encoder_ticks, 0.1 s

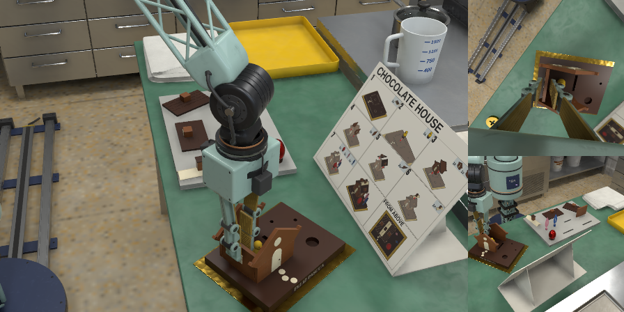R joints 36 46 95 0 39 -158, 699 -493 97, -1 0 -100, 85 53 -1, 23. Torso joints 149. Camera 512 -1253 909, 18 78 -61, 97 -23 0
2460,2575,3126,2043,2493,252,23,149

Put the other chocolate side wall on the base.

2459,2553,3121,2044,2521,253,23,149
